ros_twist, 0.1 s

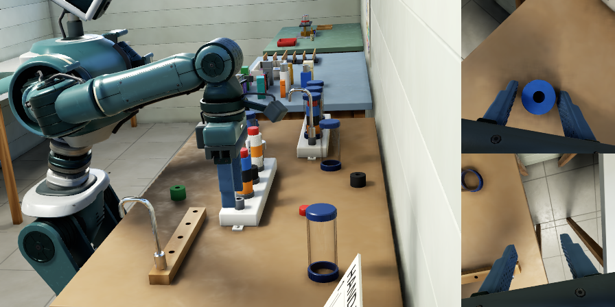R 503 -538 237, 2 0 -100, 1 -100 0, 58. L 333 681 22, 43 23 -87, 49 -87 0, 54. Base. Camera 694 -1429 588, -20 93 -30, 98 18 -8

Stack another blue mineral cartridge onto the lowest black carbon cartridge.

right_twist: {linear: {x: 0.000, y: 0.000, z: 0.000}, angular: {x: 0.00, y: 0.00, z: 0.00}}
right_gripper: {position: 0.058}
left_twist: {linear: {x: -0.001, y: 0.001, z: -0.005}, angular: {x: 0.00, y: 0.00, z: 0.00}}
left_gripper: {position: 0.032}
cmd_vel: {linear: {x: 0.000, y: 0.000}, angular: {z: 0.00}}
